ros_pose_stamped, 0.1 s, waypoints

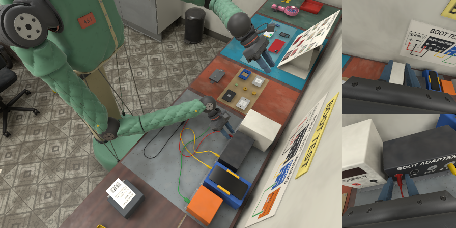R 799 108 56, 75 -7 -65, -9 -100 0, 32. L 826 238 439, 80 -6 -59, -8 -100 0, 32. Base. Camera 827 -511 1058, -30 47 -83, 85 52 -1
right_pose: {position: {x: 0.7994, y: 0.1079, z: 0.0556}, orientation: {x: 0.908, y: -0.042, z: 0.417, w: 0.020}}
right_gripper: {position: 0.0323}
left_pose: {position: {x: 0.8256, y: 0.2379, z: 0.4386}, orientation: {x: 0.891, y: -0.037, z: 0.452, w: 0.018}}
left_gripper: {position: 0.0325}
base: {forward: 0.0000, left: 0.0000, turn_left: 0.000}

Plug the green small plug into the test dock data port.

right_pose: {position: {x: 0.7856, y: 0.1112, z: 0.0756}, orientation: {x: 0.908, y: -0.037, z: 0.416, w: 0.019}}
left_pose: {position: {x: 0.8251, y: 0.2379, z: 0.4391}, orientation: {x: 0.889, y: -0.035, z: 0.456, w: 0.020}}
base: {forward: -0.0001, left: -0.0001, turn_left: -0.001}
